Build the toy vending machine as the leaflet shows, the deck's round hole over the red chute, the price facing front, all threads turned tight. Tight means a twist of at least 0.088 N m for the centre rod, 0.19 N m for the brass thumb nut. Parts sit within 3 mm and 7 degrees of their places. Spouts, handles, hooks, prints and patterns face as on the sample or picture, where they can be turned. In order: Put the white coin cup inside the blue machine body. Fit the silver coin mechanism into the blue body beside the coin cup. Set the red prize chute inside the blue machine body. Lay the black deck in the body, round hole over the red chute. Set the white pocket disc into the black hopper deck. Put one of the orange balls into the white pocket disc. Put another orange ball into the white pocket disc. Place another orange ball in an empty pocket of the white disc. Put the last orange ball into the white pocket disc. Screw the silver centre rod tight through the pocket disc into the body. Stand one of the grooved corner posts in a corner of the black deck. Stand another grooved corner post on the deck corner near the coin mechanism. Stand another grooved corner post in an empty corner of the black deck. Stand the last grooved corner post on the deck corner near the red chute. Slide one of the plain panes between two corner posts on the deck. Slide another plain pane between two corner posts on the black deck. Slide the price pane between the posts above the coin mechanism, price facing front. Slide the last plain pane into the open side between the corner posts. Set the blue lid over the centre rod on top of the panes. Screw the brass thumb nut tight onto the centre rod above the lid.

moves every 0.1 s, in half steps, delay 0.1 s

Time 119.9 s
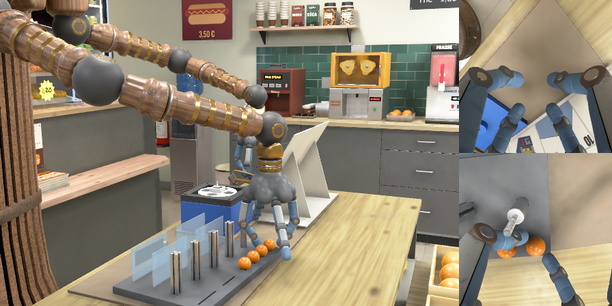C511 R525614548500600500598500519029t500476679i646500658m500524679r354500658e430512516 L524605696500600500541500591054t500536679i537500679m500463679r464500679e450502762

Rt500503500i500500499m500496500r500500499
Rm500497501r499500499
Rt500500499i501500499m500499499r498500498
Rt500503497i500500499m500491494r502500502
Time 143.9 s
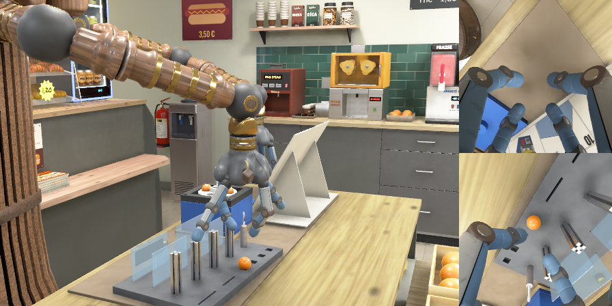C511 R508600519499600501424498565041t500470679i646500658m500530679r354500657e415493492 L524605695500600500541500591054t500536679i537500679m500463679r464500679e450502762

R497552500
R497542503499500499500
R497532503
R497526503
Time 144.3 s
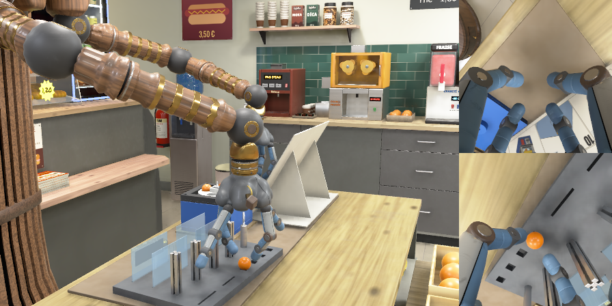C511 R509611518499600501423499563041t500470679i646500658m500530679r354500657e415499494 L524605695500600500541500591054t500536679i537500679m500463679r464500679e450502762

R499518501
R499506501
hold
hold
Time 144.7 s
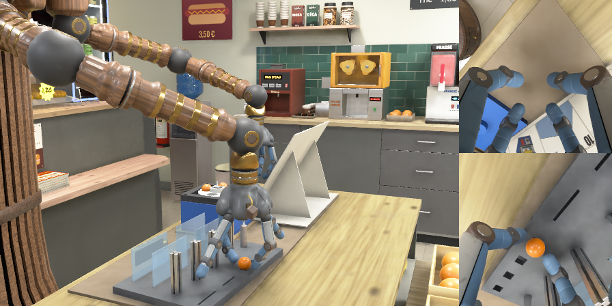C511 R509614518500600500423499563041t500470679i646500658m500530679r354500657e416501495 L524605695500600500541500591054t500536679i537500679m500463679r464500679e450502762

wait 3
R499498501
hold
R499498501
hold
hold
Rt500502500m500498500
Rt500508500m500492500
Rt500512500m500489500
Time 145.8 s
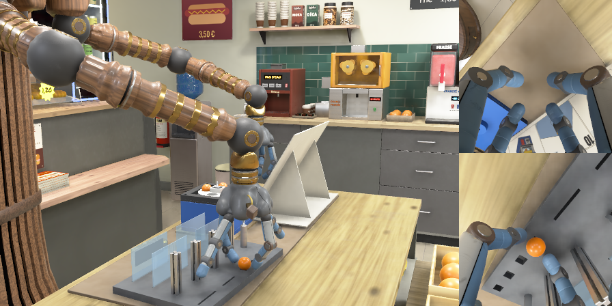C511 R509614518500600500423500563039t500471679i646500658m500529679r354500657e416501495 L524605695500600500541500591054t500536679i537500679m500463679r464500679e450502762

Rt500503499i499500501m500495498r501500501
Rt500501500i501500500m500499500r501500500
Rt500503498i499500501m500494497
Rt500510496i495500504m500488495r504500503
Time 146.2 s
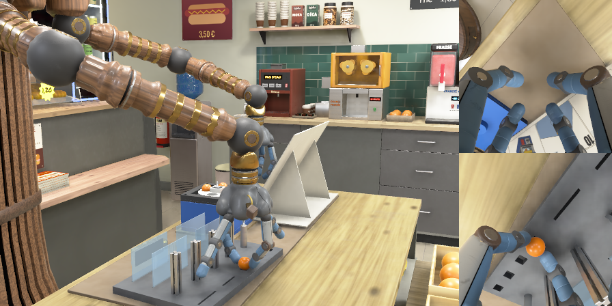C511 R509614518500600500423500563027t500476679i646500657m500523678r356500659e416501495 L524605695500600500541500591054t500536679i537500679m500463679r464500679e450502762

Rt500513494i492500507m500481491r505500504
R499496501i491500507r506500505
R499486501i493500505r505500504
R497470500i494500504r504500503
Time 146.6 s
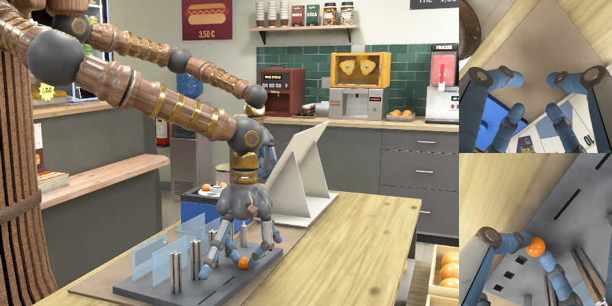C511 R509614519500600500423500563023t500479678i636500666m500521678r366500668e416501495 L524605695500600500541500591054t500536679i537500679m500463679r464500679e450502762

R497452500i493500505r504500502e504474496
R497438503i493500505r503500502e506464494
R494426511e504458493
R491422522i499500500r505500503
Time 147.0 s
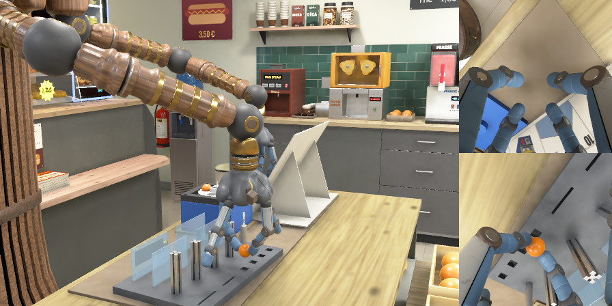C511 R509603519500600500423500563023t500479678i628500672m500521678r370500670e414492491 L524605695500600500541500591054t500536679i537500679m500463679r464500679e450502762

R487428544503498500500i502500499r504500502
R479438565504496499500
R475454583504496499500r503500502e508478503
R470470599504496499500r505500502e515486510
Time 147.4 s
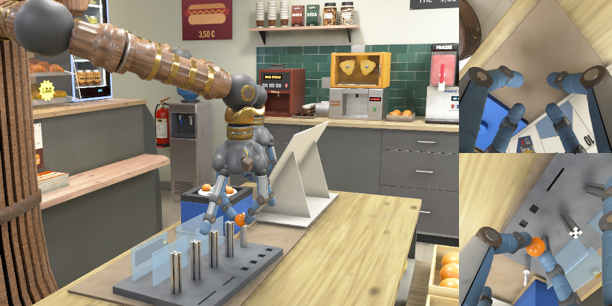C511 R506588530501600502422500562023t500479678i626500673m500521678r374500673e413485489 L524605695500600500541500591054t500536679i537500679m500463679r464500679e450502762

R469482608506496497500e515500513
R469490611506496497500e518506516
R467496610506496497500r504500502e528506523
R467498610506494497500r505500502
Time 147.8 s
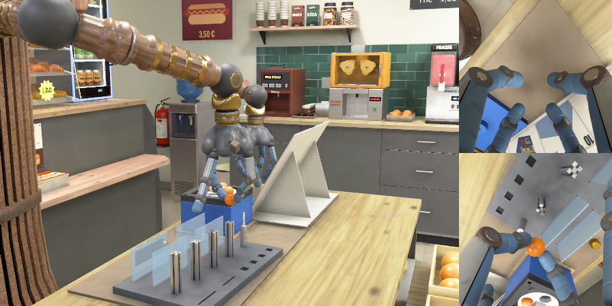C511 R499585554504600505420500560023t500479678i627500672m500521678r380500675e417484492 L524605695500600500541500591054t500536679i537500679m500463679r464500679e450502762

R467500610506494497500
R467502607506496497500e532520533
R469502600506496497500e533514534
R472504592506496497500e531512532
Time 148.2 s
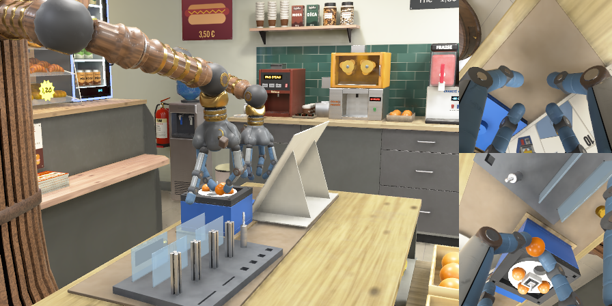C511 R493585578506599508418500557023t500479678i627500672m500521678r385500677e423486498 L525605696500600500541500591054t500536679i537500679m500463679r464500679e450502762

R475506577506496497500e528518532
R481506561
R488508537501498499500
R493510518
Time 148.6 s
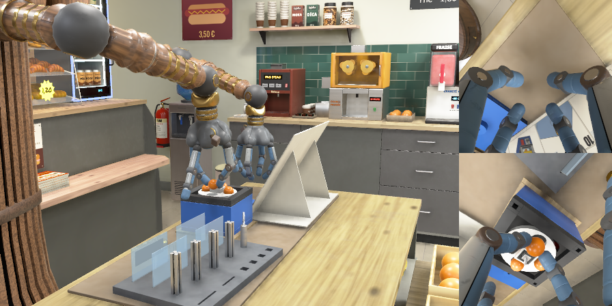C511 R489587595507599511416500555023t500479678i627500672m500521678r385500677e428489503 L524605696500600500541500591054t500536679i537500679m500463679r464500679e450502762

R494506506503500500500
hold
hold
hold
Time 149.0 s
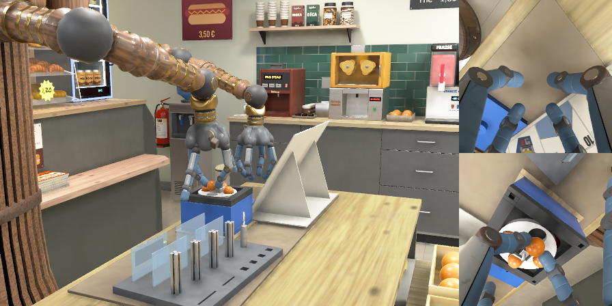C511 R488588596507599512416500555023t500479678i627500672m500521678r385500677e428490503 L524605696500600500541500591054t500536679i537500679m500463679r464500679e450502762

hold
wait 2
R497500497
hold
hold
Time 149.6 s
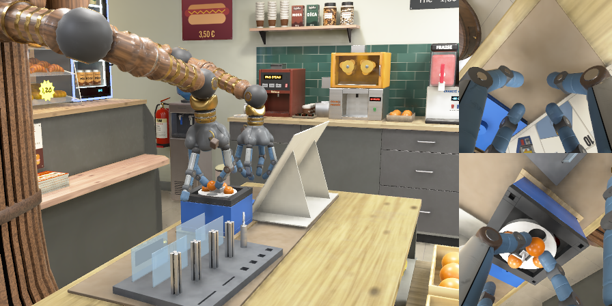C511 R488588596507599512416499555023t500479678i627500672m500521678r385500677e427490503 L524605696500600500541500591054t500536679i537500679m500463679r464500679e450502762

hold
R497504497
R497510497
R499512499
R497512500
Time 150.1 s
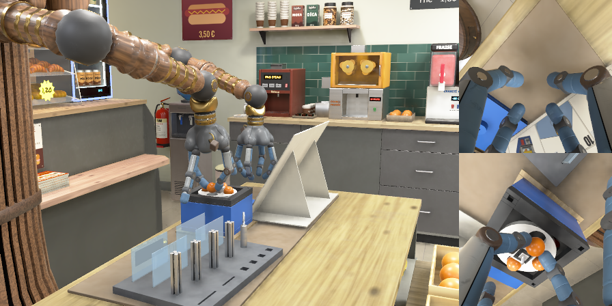C511 R488590596507599512416499555023t500479678i627500672m500521678r385500677e427491503 L524605696500600500541500591054t500536679i537500679m500463679r464500679e450502762

R497512500
R499512499
hold
R496502499
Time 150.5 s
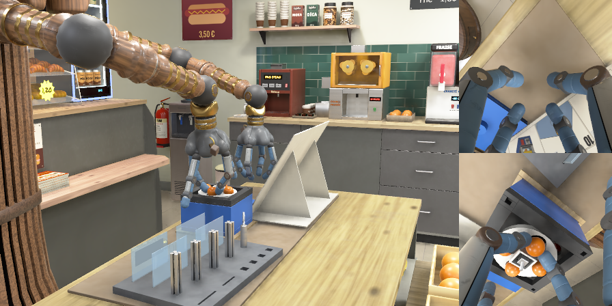C511 R488593596507599512416499555023t500479678i627500672m500521678r385500677e427493504 L524605696500600500541500591054t500536679i537500679m500463679r464500679e450502762

hold
hold
Rt500506497i501500499m500491495
Rt500501500i501500500m500499500
Rt500499500m500501500
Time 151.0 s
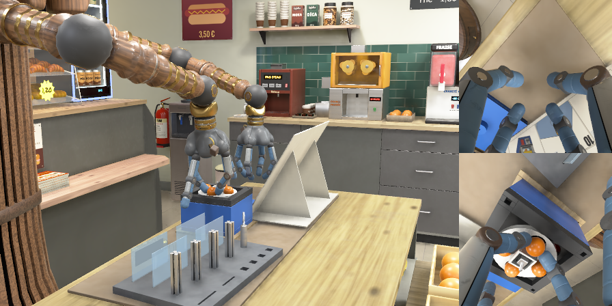C511 R488593596507599512416500555024t500478678i626500673m499522679r385500677e427493504 L524605696500600500541500591054t500536679i537500679m500463679r464500679e450502762

Rt500498500m500501500
Rt500497500m500502500
Rt500497500m500503500
Rt500492500i508500495m500508500r487500494
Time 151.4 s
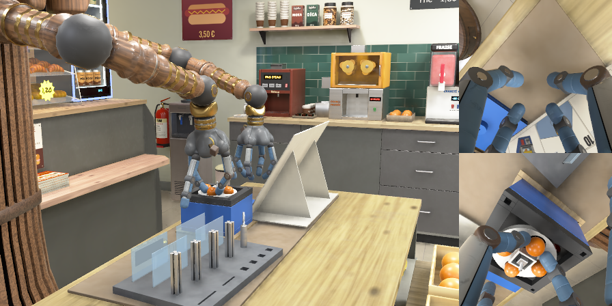C511 R488593596507599512416500555027t500476678i628500672m499523679r385500677e427493504 L524605696500600500541500591054t500536679i537500679m500463679r464500679e450502762

Rt500491500i513500491m501509500r483500491
Rt500491501i512500491m501509500r480500488
Rt500494501i510500492m501507500r484500489
R497494500t500498501i509500492m500503501r484500488
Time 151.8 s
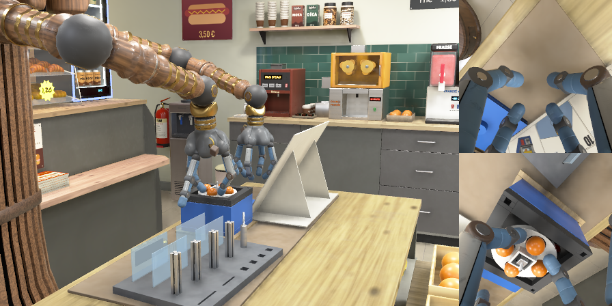C511 R488593596507599512416500555045t500468678i639500664m500533678r365500666e427493504 L524605696500600500541500591054t500536679i537500679m500463679r464500679e450502762

R499484499t500502499i507500494m500495498r491500493
R500476494500498500500t500509496i500500499m500486495r502500501
R503472489499494501500t500512495i495500504m500481492r507500506
R509472478497488500500t500497501i502500498m500503501r497500497
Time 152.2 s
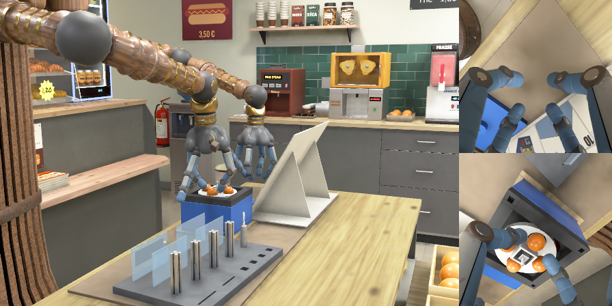C511 R488588595507599512415500553028t500474675i641500661m500522674r360500662e427490503 L524605696500600500541500591054t500536679i537500679m500463679r464500679e450502762

R518474463497482500500t500499501i502500498m500502501r497500498e499472493
R520478455497478503500t500494504i505500495m500511506r495500495
R519482456497478503500r495500496
R515484466497482500500
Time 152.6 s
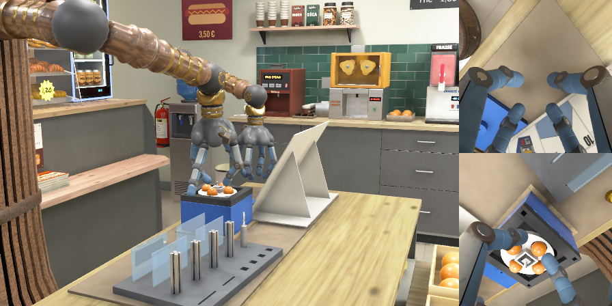C511 R493584586504599510408500539039t500470678i644500658m500529678r358500661e426485501 L524605696500600500541500591054t500536679i537500679m500463679r464500679e450502762

R509484478497490500500
R503488489499496501500i501500500
hold
hold
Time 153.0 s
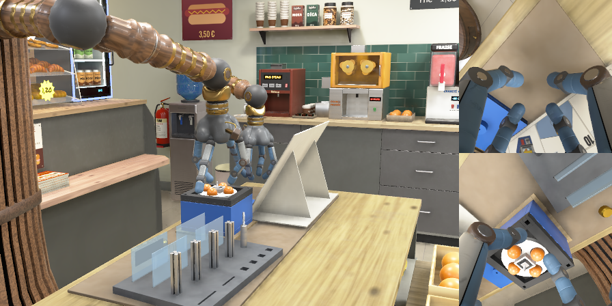C511 R494582583503600509406499534041t500470679i647500657m500530679r354500657e426483500 L524605696500600500541500591054t500536679i537500679m500463679r464500679e450502762

R497498500
hold
Rt500496502i498500502m500504502r502500502
Rt500478506i490500508m500523506r510500508
Rt500454508i479500515m500546507r523500516
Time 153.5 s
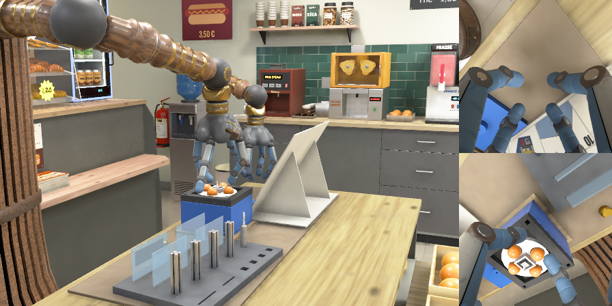C511 R494581583503600509406499534052t500464681i644500660m500536681r356500659e426483500 L524605696500600500541500591054t500536679i537500679m500463679r464500679e450502762

Rt500437501i471500518m500556503r526500517
Rt500448496i476500513m500557495r527500514
Rt500465492i482500508m500540492
Rt500483495
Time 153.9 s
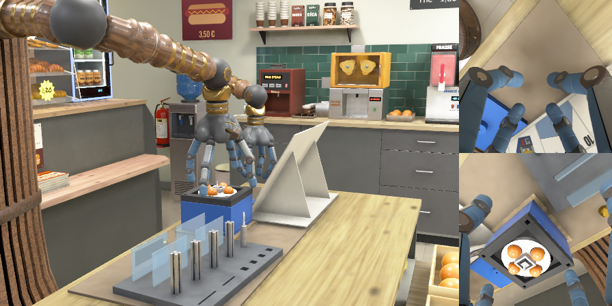C511 R494581583503600509406499534182t500398682i615500677m500600682r387500678e426483500 L524605696500600500541500591054t500536679i537500679m500463679r464500679e450502762

Rt500493497
Rt500497499
Rt500498499
R499500499t500506500i496500500m500498500r504500500
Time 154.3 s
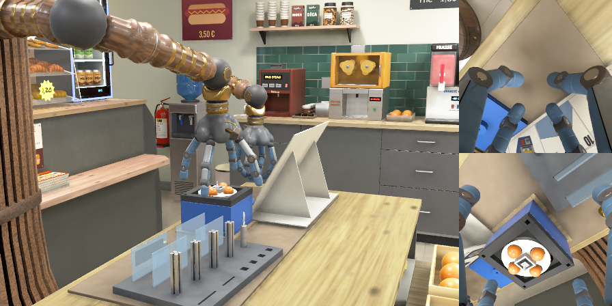C511 R494581583503600509406499534195t500390679i610500679m500609679r390500679e426483500 L524605696500600500541500591054t500536679i537500679m500463679r464500679e450502762

R500506494499498499500t500513500i491500500m500492500r509500500
R502510490499496499500i488500500m500488500r512500500
R504510485500494500500t500508500i489500500m500489500r512500500
R506508480499494501500t500505500i489500500m500489500r511500500
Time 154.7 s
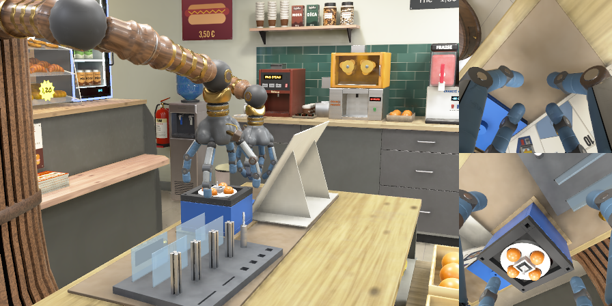C511 R495583581503600509405500531174t500403679i598500679m500597679r402500679e425484500 L524605696500600500541500591054t500536679i537500679m500463679r464500679e450502762

R506508480497494500500t500504500i489500500m500489500r511500500
R507506482497494500500t500505500i489500500m500489500r511500500
R509504478497494500500t500506500i489500500m500489500r511500500
R510504476497492500500t500507500i488500500m500489500r512500500
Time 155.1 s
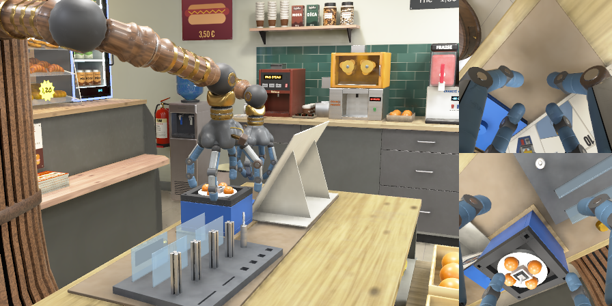C511 R498585576502600507404500527155t500410679i585500679m500585679r415500679e425485500 L524605696500600500541500591054t500536679i537500679m500463679r464500679e450502762

R510506473497490500500t500508500i488500500m500489500r512500500e506498506
R513506470497490500500t500508500i488500500m500489500r512500500
R515506469497490500500t500509500i488500500m500489500r512500500
R515506466497488500500t500509500i488500500m500488500r512500500
